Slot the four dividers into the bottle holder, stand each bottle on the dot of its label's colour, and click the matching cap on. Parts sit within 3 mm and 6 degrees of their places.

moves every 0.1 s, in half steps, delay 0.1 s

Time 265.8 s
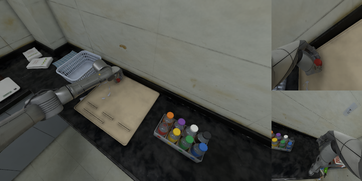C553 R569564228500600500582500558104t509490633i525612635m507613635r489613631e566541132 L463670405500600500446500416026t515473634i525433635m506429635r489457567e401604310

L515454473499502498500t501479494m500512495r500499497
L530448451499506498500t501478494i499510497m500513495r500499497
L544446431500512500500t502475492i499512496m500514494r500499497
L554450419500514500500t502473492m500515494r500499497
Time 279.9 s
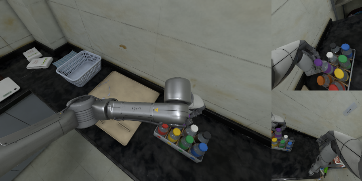C553 R569564228500600500582500558104t509490633i525612635m507613635r489613631e566541132 L555627307496600502404497471027t515474634i526432635m507429635r489454560e447601299

L497542497t499490498
L497544497t499490498
L496542500t499491498
L497536499499500498500t499491498
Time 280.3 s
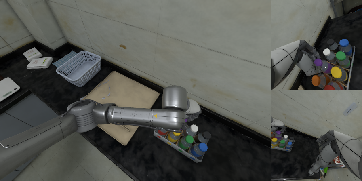C553 R569564227500600500582500558104t509490633i525612635m507613635r489613631e566541132 L555638306496600502404497471027t515474634i526432635m507429635r489454560e445605297

L497526499t499491498
L497518499t499491498
L497508499t499491498
Lt499491498
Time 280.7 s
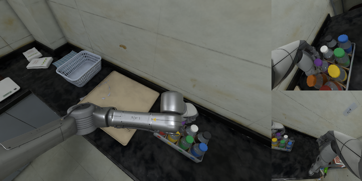C553 R569564228500600500582500558104t509490633i525612635m507613635r489613631e566541132 L555643306497600502404497472027t515474634i526432635m507429635r489454560e445607296

Lt499491498
Lt499491498
Lt499493499i499503499m500503499
L497500499t500498500i500501500m500501500
Lt500501500i500499500m500499500
hold
Li500499500m500499500
